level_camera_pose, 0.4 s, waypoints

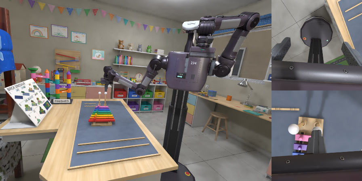R -267 287 1267, -9 97 21, 91 0 42, 0. L 329 12 699, 0 100 0, -97 0 26, 110. Base. Camera 484, 2 20 98, 100 -10 0
R433572567491597521591500542000 L582503425500600500403500526110 B500500500

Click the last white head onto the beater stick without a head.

R434577567
